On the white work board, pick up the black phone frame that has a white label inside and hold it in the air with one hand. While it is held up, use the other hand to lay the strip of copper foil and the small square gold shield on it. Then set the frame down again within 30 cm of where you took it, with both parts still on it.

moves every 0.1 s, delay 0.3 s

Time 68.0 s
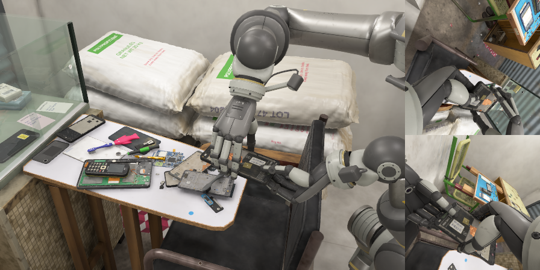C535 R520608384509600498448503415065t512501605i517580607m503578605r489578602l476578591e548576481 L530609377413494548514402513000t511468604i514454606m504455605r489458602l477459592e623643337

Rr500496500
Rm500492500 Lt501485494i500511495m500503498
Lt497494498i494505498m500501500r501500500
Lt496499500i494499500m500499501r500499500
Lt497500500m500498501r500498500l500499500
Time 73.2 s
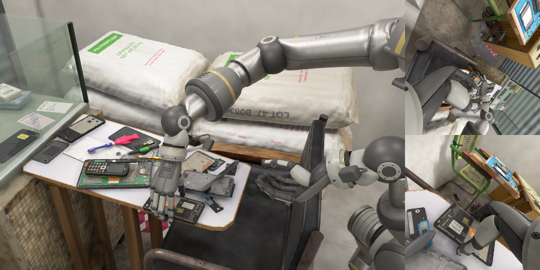C535 R486660406509600503466505406072t513496605i517581607m503581605r489581602l476581590e547593473 L530609377413494548514402513024t513479604i517443605m504443605r489442602l477440592e623643337

Rt500498500l500505498
Ri500505499l500505498
hold
Ri501501500
hold
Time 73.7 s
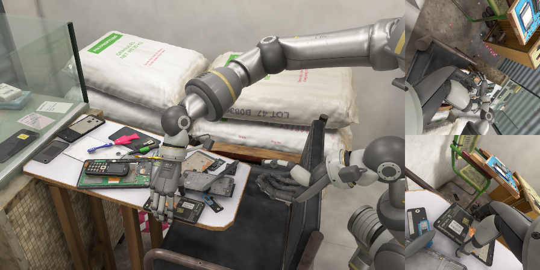C535 R486660406509600503466505406079t512493604i517585606m503586605r489586602l477583588e547593473 L530609377413494548514402513024t513479604i517443605m504443605r489442602l477440592e623643337

R500498500i500498501
R500491500i500499500
R499482500
R498474502
R496470506t500498500i500502500m500502500r500502500l499502499
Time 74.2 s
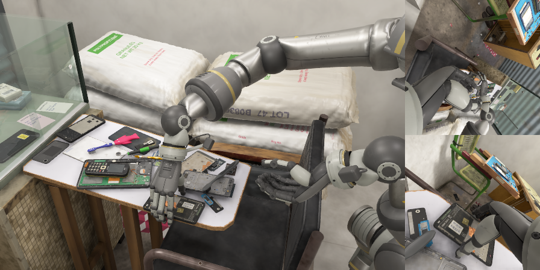C535 R486658406509600503466505406080t512493604i518585605m503586605r489586602l477584588e547593473 L530609377413494548514402513024t513479604i517443605m504443605r489442602l477440592e623643337

R492467511t500496499i500503499m500504500r500504500l499504498
R489467515i500503499
R490472514l500502499
R493480510
R496489505
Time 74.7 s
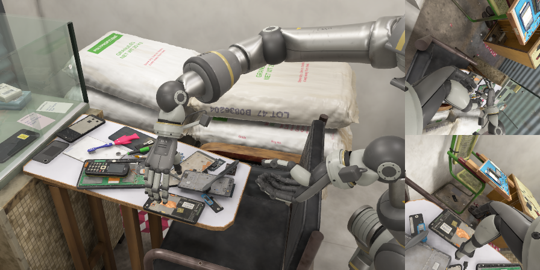C535 R483642410508600502466505406081t512490604i518588604m503589605r489590602l476588586e547587476 L530609377413494548514402513024t513479604i517443605m504443605r489442602l477440592e623643337

hold
hold
hold
hold
hold
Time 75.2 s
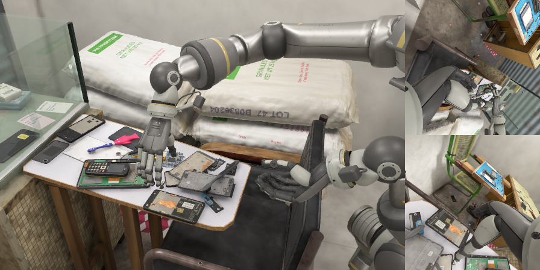C535 R481636413509600503466505406081t512490603i518589604m503590605r489590602l476588586e547585477 L530609377413494548514402513024t513479604i517443605m504443605r489442602l477440592e623643337

hold
hold
hold
hold
hold
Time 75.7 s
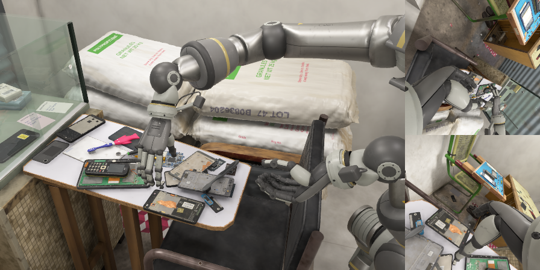C535 R481636413509600503466505406081t512490603i518589604m503590605r489590602l476588586e547585477 L530609377413494548514402513024t513479604i517443605m504443605r489442602l477440592e623643337

done
